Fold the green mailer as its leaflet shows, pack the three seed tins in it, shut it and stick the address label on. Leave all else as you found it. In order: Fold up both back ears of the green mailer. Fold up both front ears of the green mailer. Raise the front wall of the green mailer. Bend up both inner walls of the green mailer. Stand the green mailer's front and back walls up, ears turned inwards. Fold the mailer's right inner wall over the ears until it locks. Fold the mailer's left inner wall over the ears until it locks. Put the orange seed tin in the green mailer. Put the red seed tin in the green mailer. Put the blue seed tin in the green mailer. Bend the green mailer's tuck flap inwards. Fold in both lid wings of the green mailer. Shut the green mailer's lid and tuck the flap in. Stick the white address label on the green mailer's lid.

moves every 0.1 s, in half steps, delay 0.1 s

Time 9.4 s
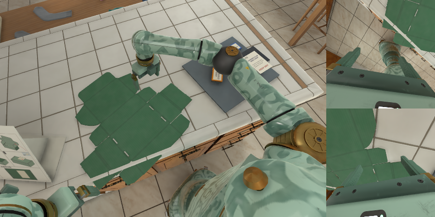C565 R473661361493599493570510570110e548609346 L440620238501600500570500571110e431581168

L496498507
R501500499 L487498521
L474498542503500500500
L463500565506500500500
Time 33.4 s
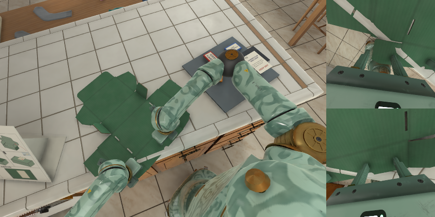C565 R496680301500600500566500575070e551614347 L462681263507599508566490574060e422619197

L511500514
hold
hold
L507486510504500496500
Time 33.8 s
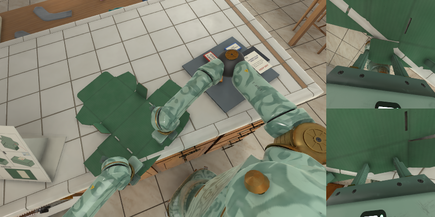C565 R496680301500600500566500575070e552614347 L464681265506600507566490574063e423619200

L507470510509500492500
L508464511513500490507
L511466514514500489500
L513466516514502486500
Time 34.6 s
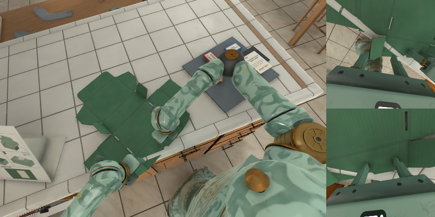C565 R496680301500600500566500575070e551614347 L467668269520595523563469571060e422617193

L517472520513500487500
L504462504509500492500
L487454484506500494491
L470468467506500494500
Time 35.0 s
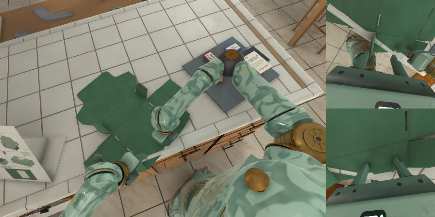C565 R496680301500600500566500575070e551614347 L469661271527591531560459568060e422615189

L461490460507500493469
L459508459507500493500
L461520457506500494479
L461524457506500494500
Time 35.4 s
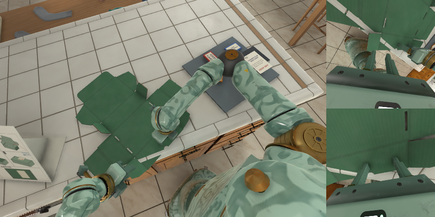C565 R496680301500600500566500575070e551614347 L462659263531588535558453566028e423616176

R501508499 L463524460506500494500
R500476500 L477522477
R501438501499500501496e506462503 L493518493501500499500
R506416506497500503500e520450509 L500516500501500499500
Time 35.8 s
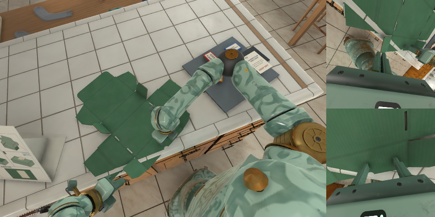C565 R496676302500600500566500575068e552610348 L455664256535586539557448564003e427618162

R516420513494500506482e535458513 L501518499501500499500
R531446531487500510500 L501518499501500499500
R545476551480500517482 L501518501501500499495
R555490561476500521500 L501518501501500499500
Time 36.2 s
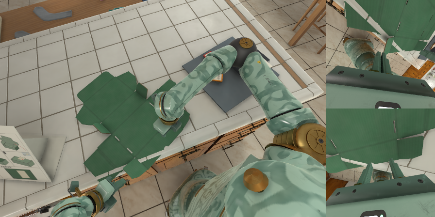C565 R500662306493600493566510574034e568607353 L455668255536585540556447563000e428620162

R558494561476500521481 L501516501
R555494558476500521500 L501516499503500500500
R554494560477500520490 L501518499503500500500
R556500560479500518500 L500518500501500499500
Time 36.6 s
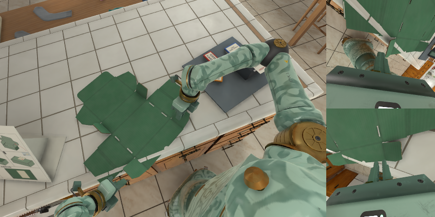C565 R511660318479595477563531571010e591613355 L455672256536584541556445563000e428621161

R554510557479500518500 L500518500501500499500
R542532545483500514500 L500518500501500499500
R528556531489500511500 L500518500501500499500
R513574516490500510500 L500516500503500497500
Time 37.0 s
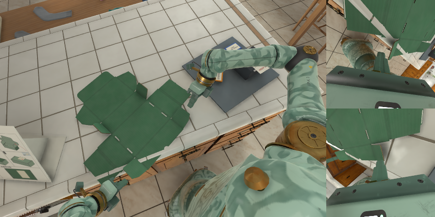C565 R522663330467586462558550564000e613617350 L455676255537583542555444562000e429622161

R503578503491500508500 L499516499
R501550499 L499510499
R501516499
hold
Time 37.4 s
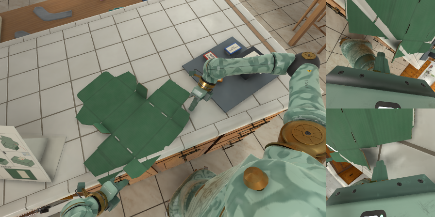C565 R523678332462582457554558561000e616622348 L455679256538582543555443561000e429624161

hold
R483486480 L518488518
R466474460 L535474538
R462462456503500497500 L538462541497500503500
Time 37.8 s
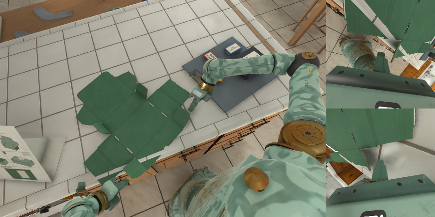C565 R521676329462582458554557561000e613622349 L458677258538582543555443561000e427624165

R465458462506500494500 L537458537494500506500
R463466457516500484500 L539466540483500514500
R461480455524500476500 L539480543474500523500
R458492455527500476500 L539494545472500525500
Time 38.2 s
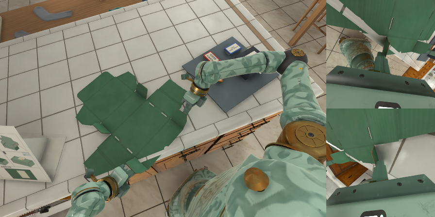C565 R514669321467587463558550565000e604621352 L465670266533587537558450565000e424623177

R458504455526500477500 L542504545474500523500
R461518455523500480500 L541518544479500521500
R466528460520500483500 L535528538480500520500
R480520477513500490500 L523520523489500511500
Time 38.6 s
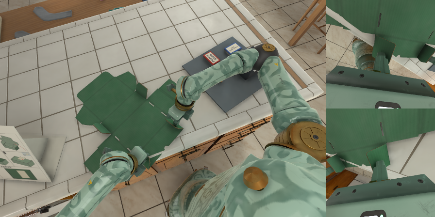C565 R505670311483597481564525572000e579617355 L473671276517597519564475572000e423617206

R496504493 L507502504
R513484510493500507500 L490482484507500493500
R525470526483500514500 L477472472516500484500
R534472534480500517500 L470474465520500483500
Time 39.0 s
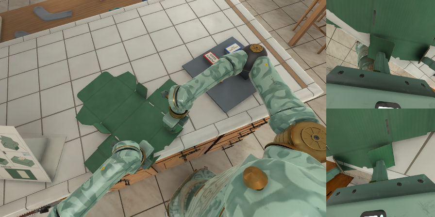C565 R504670311484597483565523573000e580617355 L474671277516597517565477573000e423617206

R535482535483500517500 L466484460518500485500
R535496538483500517500 L465494459518500485500
R535504535483500514500 L461498469518504485500
R535502516493498499500 L441484508520524497500
